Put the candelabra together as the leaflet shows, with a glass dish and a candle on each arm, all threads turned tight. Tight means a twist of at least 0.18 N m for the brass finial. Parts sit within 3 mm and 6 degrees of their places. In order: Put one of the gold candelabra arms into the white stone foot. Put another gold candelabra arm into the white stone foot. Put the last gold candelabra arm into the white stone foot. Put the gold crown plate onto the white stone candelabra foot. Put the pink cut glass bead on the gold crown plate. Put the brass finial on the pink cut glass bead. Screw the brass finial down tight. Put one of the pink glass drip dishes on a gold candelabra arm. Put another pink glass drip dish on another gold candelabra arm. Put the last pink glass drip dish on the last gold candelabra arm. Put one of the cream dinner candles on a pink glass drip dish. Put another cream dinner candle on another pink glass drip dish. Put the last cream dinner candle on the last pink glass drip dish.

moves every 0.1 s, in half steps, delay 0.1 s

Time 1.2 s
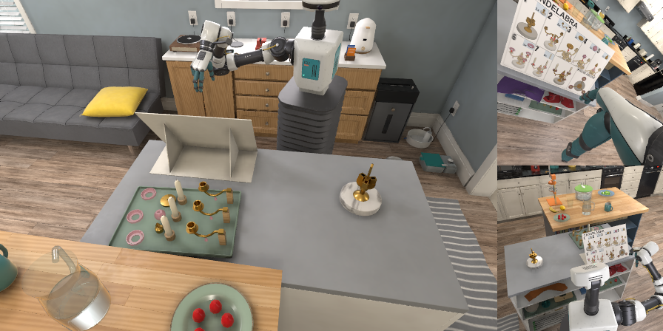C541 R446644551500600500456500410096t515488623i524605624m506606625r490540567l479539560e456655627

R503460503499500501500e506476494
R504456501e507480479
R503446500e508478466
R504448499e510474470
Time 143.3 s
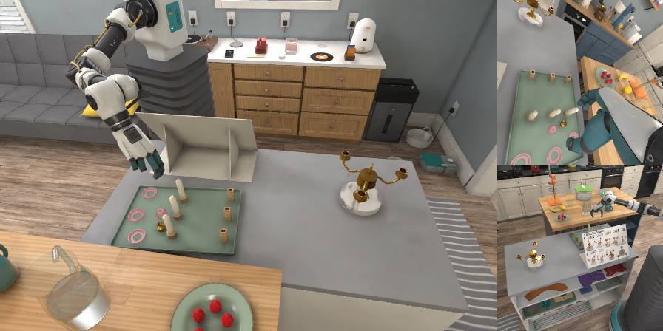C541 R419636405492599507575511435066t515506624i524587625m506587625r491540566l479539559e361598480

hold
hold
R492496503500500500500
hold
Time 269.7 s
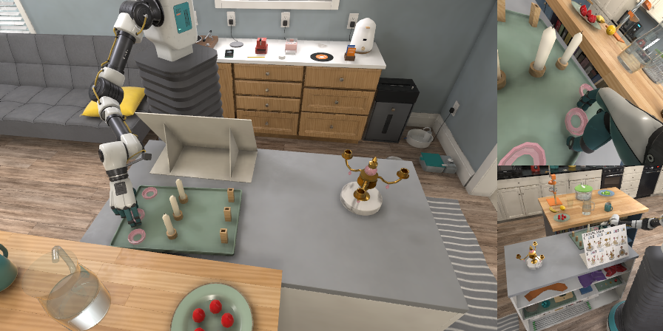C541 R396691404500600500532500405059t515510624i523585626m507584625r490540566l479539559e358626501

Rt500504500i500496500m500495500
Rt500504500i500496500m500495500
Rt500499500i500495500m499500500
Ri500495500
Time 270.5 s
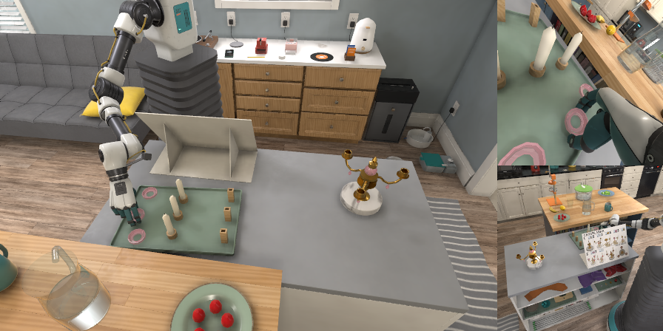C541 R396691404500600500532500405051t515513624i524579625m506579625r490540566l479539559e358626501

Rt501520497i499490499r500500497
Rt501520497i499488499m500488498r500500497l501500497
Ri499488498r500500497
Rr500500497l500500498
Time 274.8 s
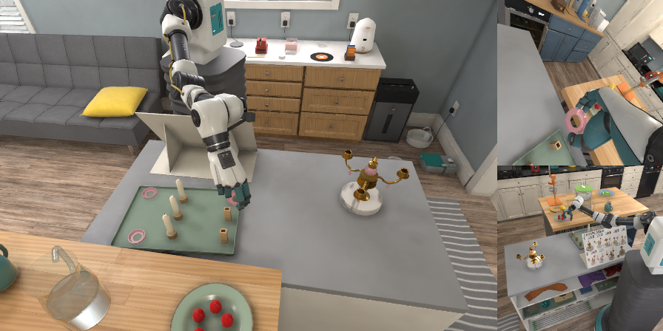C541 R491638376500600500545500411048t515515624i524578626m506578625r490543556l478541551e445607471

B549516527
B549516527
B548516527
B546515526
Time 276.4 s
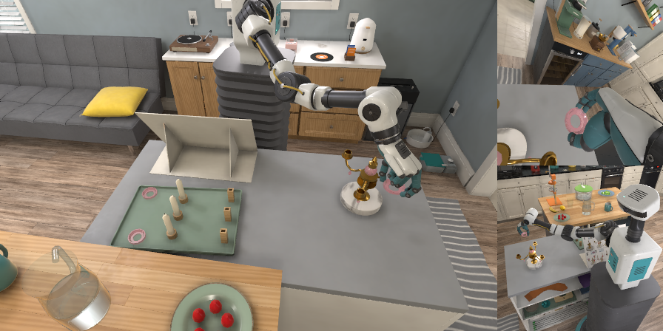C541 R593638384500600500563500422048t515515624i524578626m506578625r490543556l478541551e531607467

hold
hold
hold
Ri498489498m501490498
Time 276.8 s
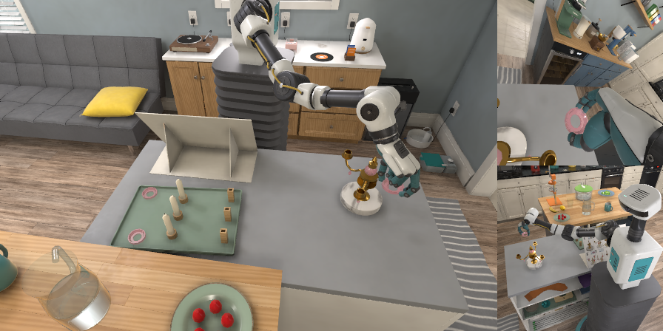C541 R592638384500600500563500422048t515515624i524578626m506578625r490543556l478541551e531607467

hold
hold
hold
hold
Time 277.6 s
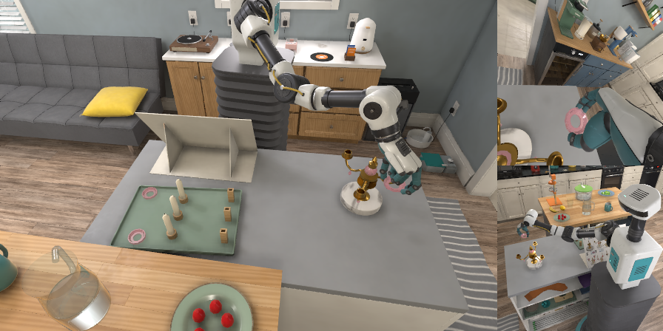C541 R596639388500600500563500422048t515515624i524578625m506578625r490543556l478541551e531609468

R560516579
R564518583500502500500
R566518584
R566518584
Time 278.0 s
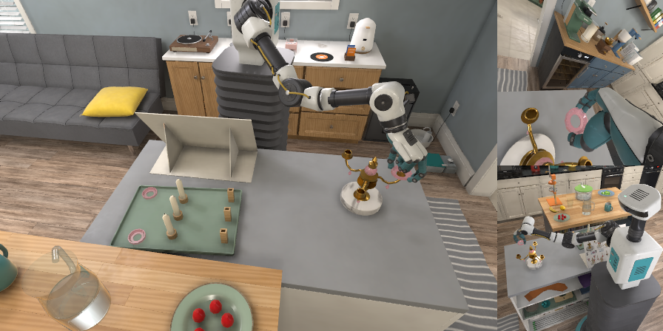C541 R608643404500600500562500422048t515515624i524578625m506578625r490543556l478541551e536616475

R558520575
R549526562501500501500
R527528538
R510528518
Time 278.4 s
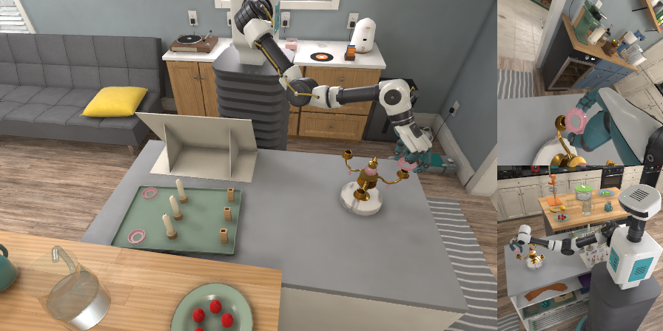C541 R619649418499600500562501422048t515515624i524578625m506578625r490543556l478541551e543621485

R500518506
hold
hold
hold
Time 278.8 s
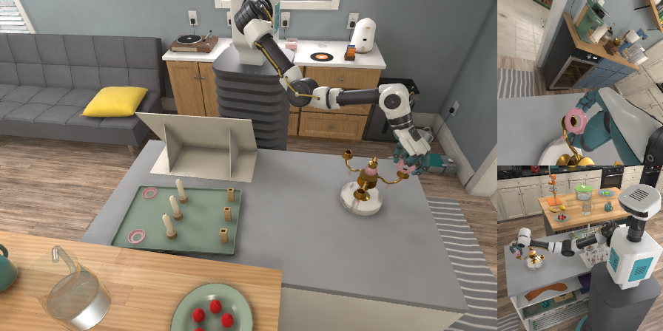C541 R620652418499600500562501422048t515515624i524578625m506578625r490543556l478541551e544622487

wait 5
R500502503
R501508504
R501510504
R499506504
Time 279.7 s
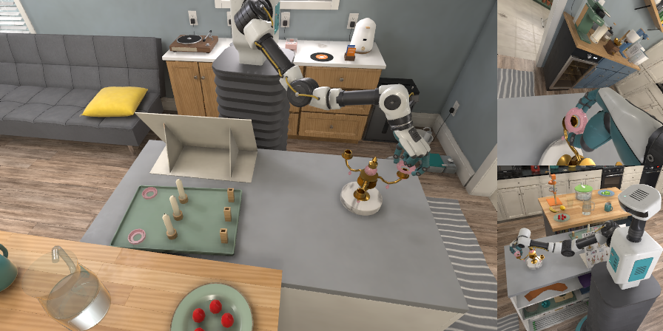C541 R620653418499600500562501422048t515515624i524578625m506578625r490543556l478541551e544622487

R497504503
R497504503
hold
hold
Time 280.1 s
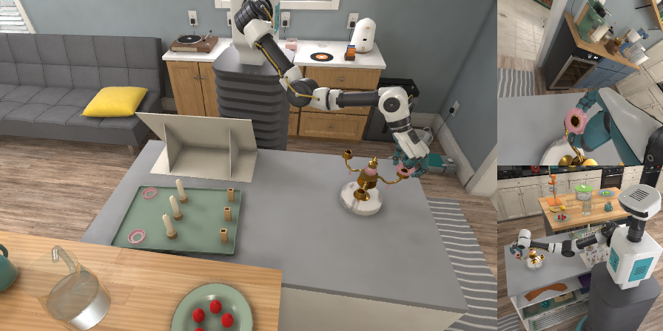C541 R620655418499600500562501422048t515515624i524578625m506578625r490543556l478541551e544623487

hold
R499504504
R499510504
R497514503
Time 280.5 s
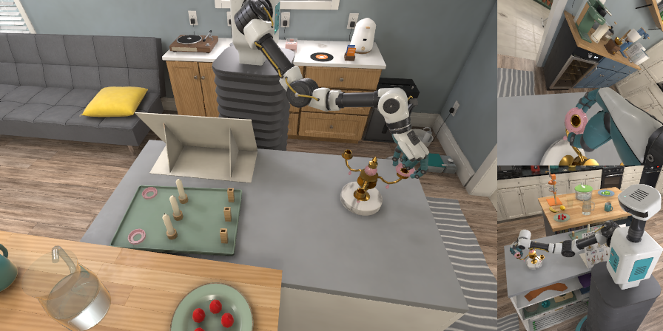C541 R620656419499600500562501422048t515515624i524578625m506578625r490543556l478541551e544623487

R499510501
R499504504
R499498504
hold
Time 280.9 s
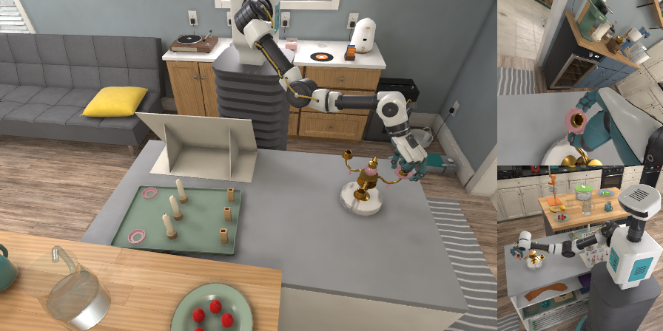C541 R620659419499600500562501422048t515515624i524578625m506578625r490543556l478541551e544624488

hold
Rt501511499i499495500m500495499
Rt500501500i500500501m500499500
Rt500498500i500502500m500502500
Rt500496500i500504500m500504500
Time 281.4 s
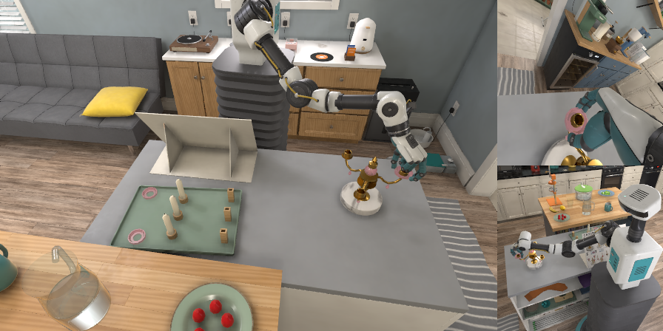C541 R620659419499600500562501422051t515514624i524579626m506579625r490543556l478541551e544624488

Rt500491500i500510499m500510500r500499502l500499501
Rt500491500r500496504l501498505
Rt500494500i500505500m500506500r500499505l500499504
Rt500499500m500501500r500499503l500499503
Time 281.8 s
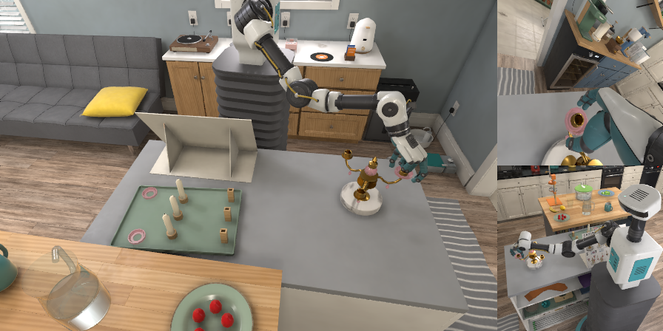C541 R620659419499600500562501422066t515506625i524588625m506587626r490542557l478540552e544624488

Rr500501504l500499504
Rl501499504
R499484501r500501503l501500504
R499466501r500500502
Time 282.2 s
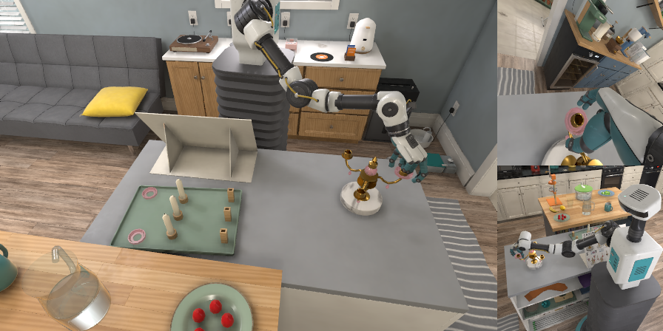C541 R620659419499600500562501422068t515505624i524588626m506588626r490541563l479539558e544624488

R496450501500496500500
R489444500500490500500r500499501
R477440494500482500500r500499501
R466440489500474500500
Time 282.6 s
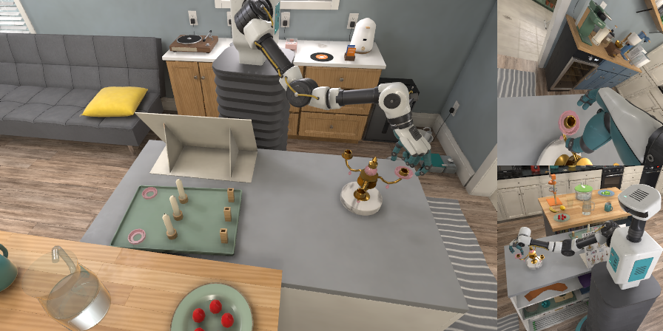C541 R620651418499600500565501424068t515505625i524588626m506588626r490541565l479539560e543622486

R457440486500466500500r500499501
R456442485500462500500
R455448483500460500500
R456462485500460500500
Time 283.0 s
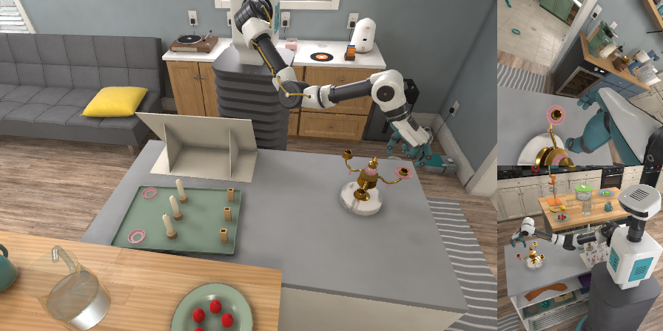C541 R611639415499600500582500442068t515505625i524588626m506588626r490540566l479539560e535620478

R456476485500460500500
R456488485501460499500
R455502486501462499500
R453514485501462499500
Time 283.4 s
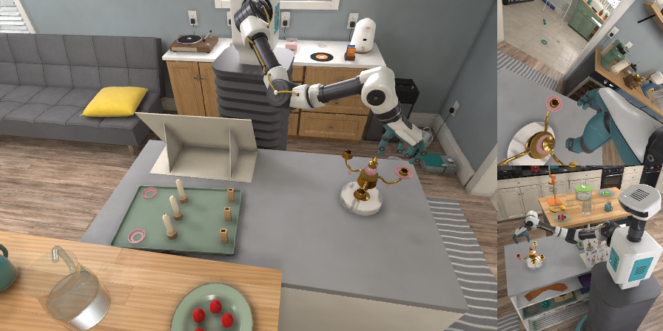C541 R604635411499600499593500464068t515505625i524588626m506588626r490540566l479539560e526615469

R457520486500464500500
R465518488500468500500
R472514492500476500500
R479510496500484500500
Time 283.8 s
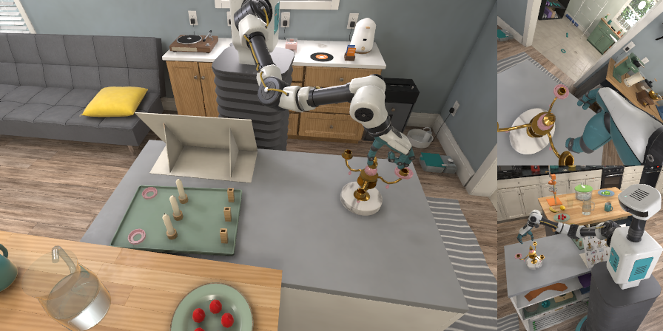C541 R595640407500600499600500491068t515505625i524588626m506588626r490540566l479539560e518611464

R487506499500490500500
R493500501
hold
hold
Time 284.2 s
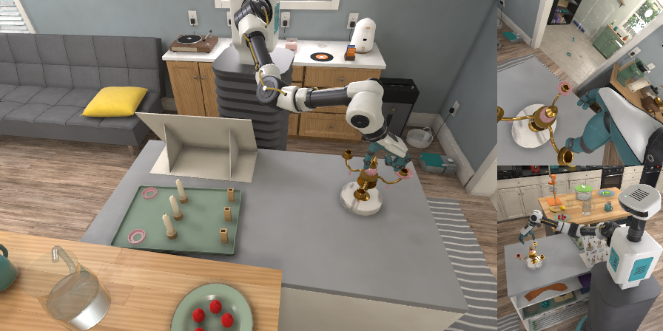C541 R593641406500600499600500497068t515505625i524588626m506588626r490540566l479539560e517610463

hold
B497500496
B487500483
R496494504 B473501466
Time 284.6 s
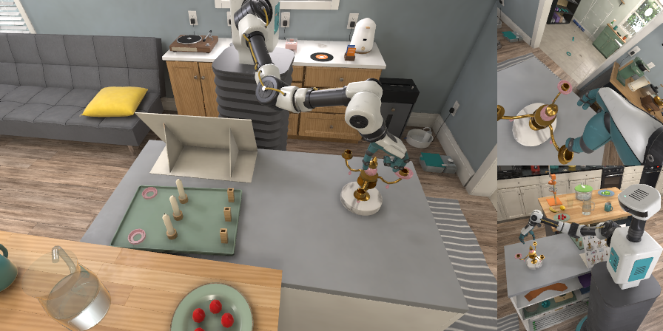C541 R591642406499600499600501496068t515505625i524588626m506588626r490540566l479539560e516610463

B461502451
B453503440
B450504435
B451504436
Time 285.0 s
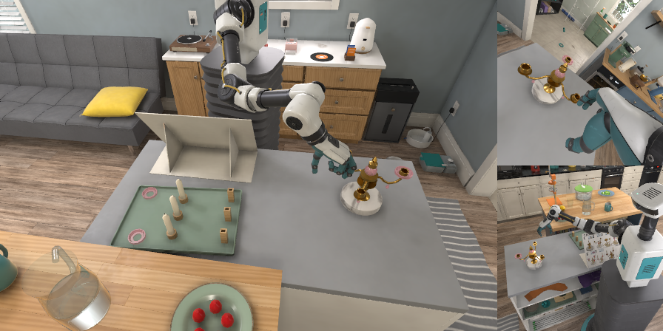C541 R546641401499600499598500481068t515505625i524588626m506588626r490540566l479539560e484610468

B457503444
B467502457
B480501473
B492500488
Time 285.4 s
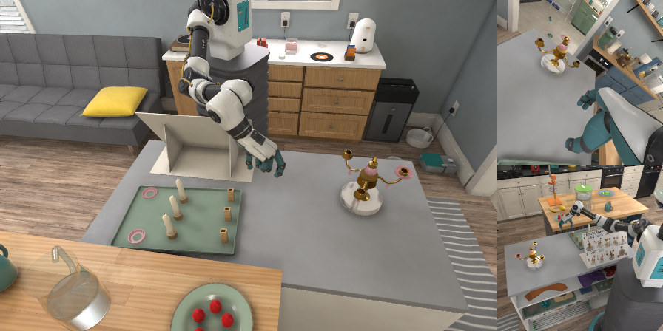C541 R503640405500600499594500466068t515505625i524588626m506588626r490540566l479539560e451610481

B496495491
B493489483
B487483472
B482478463
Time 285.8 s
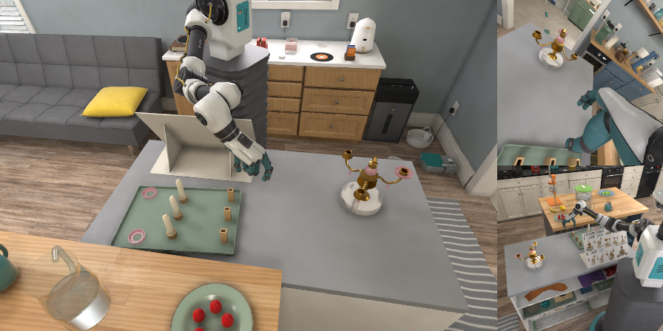C541 R494642402499600500593501462068t515505625i524588626m506588626r490540566l479539560e443610482

B478474456
B475472452
B475471451
B477472453
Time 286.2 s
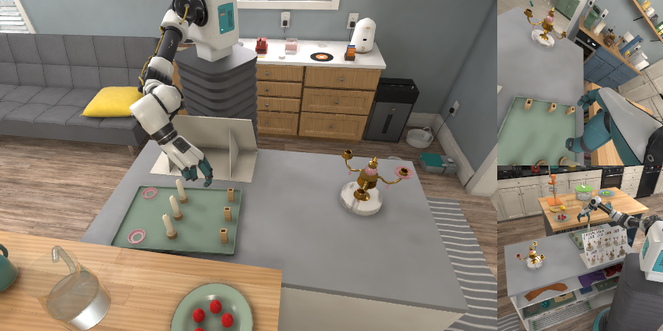C541 R450641399500600500587500450068t515505625i524588626m506588626r490540566l479539560e414610484

B479475456
B482479463
B487484472
B492490482
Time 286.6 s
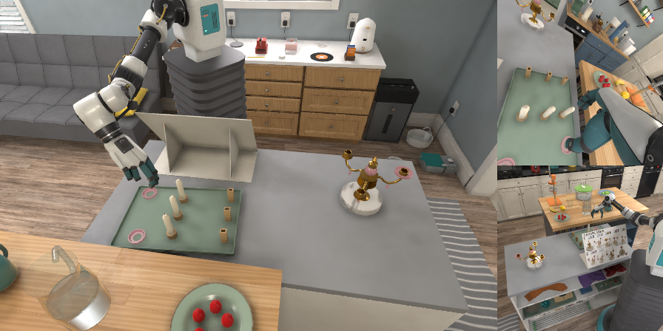C541 R414641400500600500580500440068t515505625i524588626m506588626r490540566l479539560e387610490

hold
hold
hold
hold
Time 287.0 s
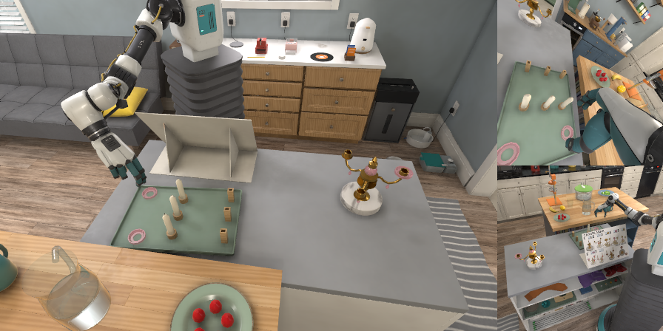C541 R409641401499600500579500438068t515505625i524588626m506588626r490540566l479539560e381610492

hold
hold
hold
hold
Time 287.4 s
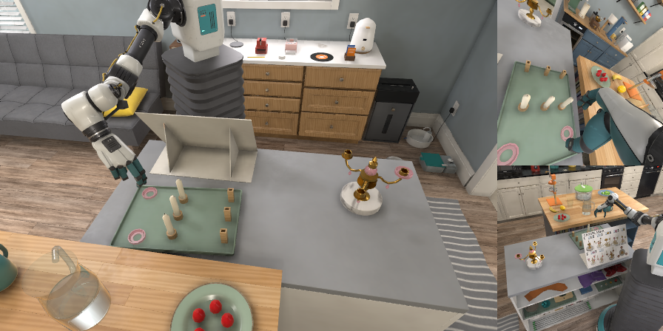C541 R409641400499600500579500438068t515505625i524588626m506588626r490540566l479539560e381610491

hold
hold
hold
R499508513500496500500i500501500
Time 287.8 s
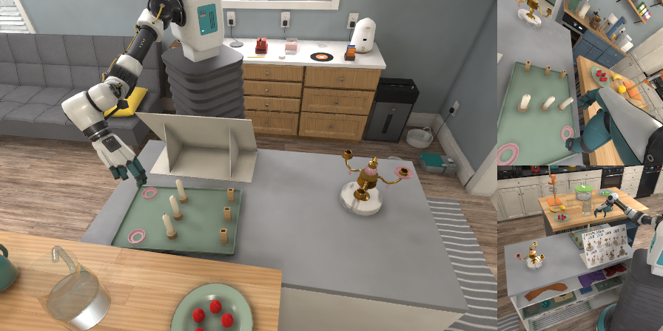C541 R409641400499600500579500438068t515505625i524588626m506588626r490540566l479539560e381610491

R494522523500492500500t500509500i500497500m500496499r500500499l500500499
R490538535500488500500t500503500m500497500r499500500l500499500
R488550547500486500500t500511500i500495500m500494499r500500499l500500499
R486564557500482500500t500498500i500499500m500499500r500500501l500500501
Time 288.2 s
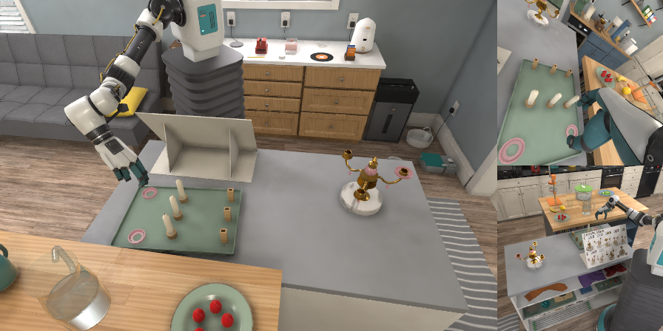C541 R408647405499600500582501443060t515510625i524586626m506585625r490540566l479539559e377611494

R485572564499478499500m500501500
R483576565500476497500
R485578567501476499500
R485578564501478499500
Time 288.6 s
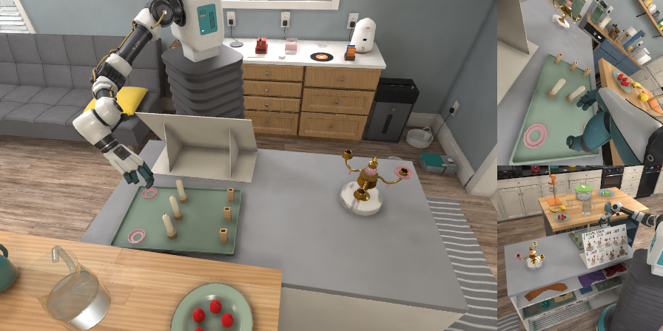C541 R404663417500600500590500456061t515509625i524585626m506585625r490540566l479539560e364613502

R485576561500478500500
R488568552500482500500
R492560540500486500500
R496548524
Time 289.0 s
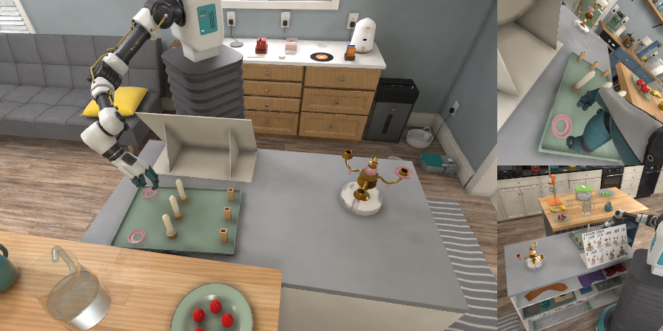C541 R401678428500600500595500470062t515509625i524585626m506586625r490540566l479539560e358614509

R500534511
R501518504
hold
hold
